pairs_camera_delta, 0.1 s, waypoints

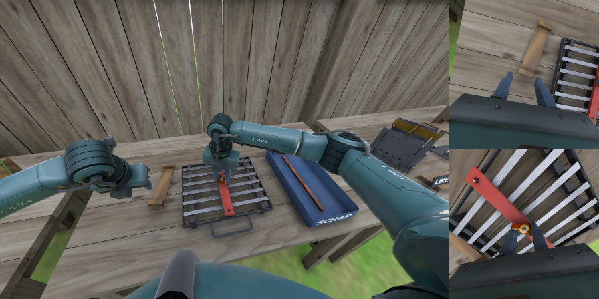R -11 99 568, 1 76 65, 95 19 -24, 28. L -253 110 468, -9 43 90, 98 -13 16, 46. Base. Head -13 40. Camera 523, 0 -76 -64

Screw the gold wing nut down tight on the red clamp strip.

R: position x=-1 y=+0 z=+0 rotation rx=+0.0 ry=-0.3 rz=-0.3 grip=-1 | L: position x=+0 y=+1 z=+1 rotation rx=-0.2 ry=+0.0 rz=+0.0 | base forward=+0 left=+1 turn_left=+0.1 | head pan=-0.4 tilt=-0.1
